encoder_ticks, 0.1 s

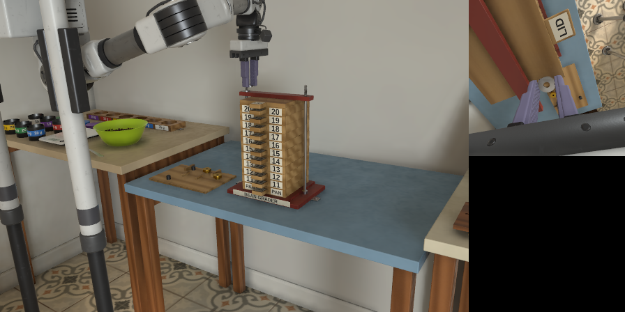R joints 90 107 -81 100 109 -96 -64, 627 -301 344, -1 1 -100, -97 24 1, 22. Torso joints 672. Base. Camera -507 -945 535, 81 50 -30, 52 -85 -4
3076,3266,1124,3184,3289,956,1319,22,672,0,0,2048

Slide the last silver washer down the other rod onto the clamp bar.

3056,3283,1127,3065,3287,918,1229,0,671,0,0,2048
